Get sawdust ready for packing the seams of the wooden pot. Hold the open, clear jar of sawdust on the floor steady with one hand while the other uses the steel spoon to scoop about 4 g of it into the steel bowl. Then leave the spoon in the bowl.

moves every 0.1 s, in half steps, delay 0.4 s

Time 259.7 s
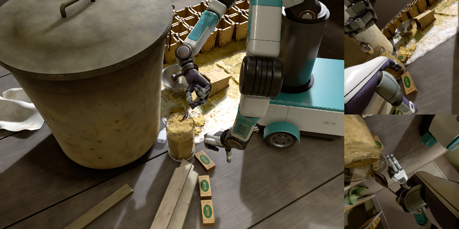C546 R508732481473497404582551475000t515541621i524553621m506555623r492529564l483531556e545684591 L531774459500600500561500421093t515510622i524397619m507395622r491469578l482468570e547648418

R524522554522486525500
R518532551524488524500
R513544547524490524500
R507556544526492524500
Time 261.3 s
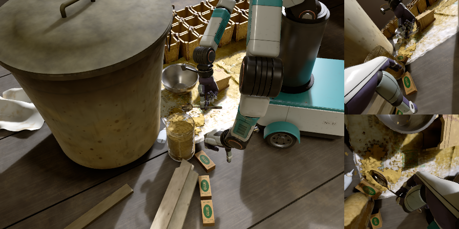C546 R520778520489558419527580554000t515541621i524553621m506555623r492529564l483531556e556686602 L531774459500600500561500421093t515510622i524397619m507395622r491469578l482468570e547648418

R504520466e486494445
R503504458
R505498454i498494498m500494497
R507498451
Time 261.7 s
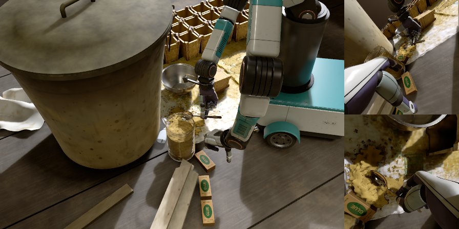C546 R520793521490566426523574563000t515541621i524553621m506555623r492529564l483531556e556688587 L531774459500600500561500421093t515510622i524397619m507395622r491469578l482468570e547648418

R504498450
R503500454498502500500
R504498474490502503500
R504496494482504505500e508510527
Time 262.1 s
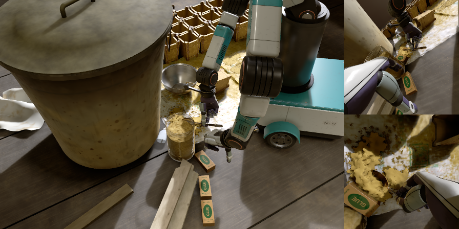C546 R521796512489566426523574563000t515541621i524553621m506555623r492529564l483531556e554686576 L531774459500600500561500421093t515510622i524397619m507395622r491469578l482468570e547648418

R504498504474506508500
R502496502469508512500
R504496504467508514500
R502492504467506516500 L500498500
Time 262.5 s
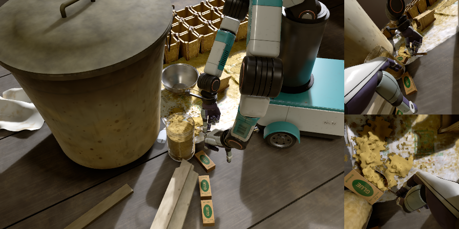C546 R522796503488564424523576560000t515541621i524553621m507555622r492529564l483531556e554684566 L531774459500600500561500421093t515510622i524397619m507395622r491469578l482468570e547648418

R502492504475504514500m499496498
R500494504483504511500 L498500502
R500492502487504511500
R500494504487502509500
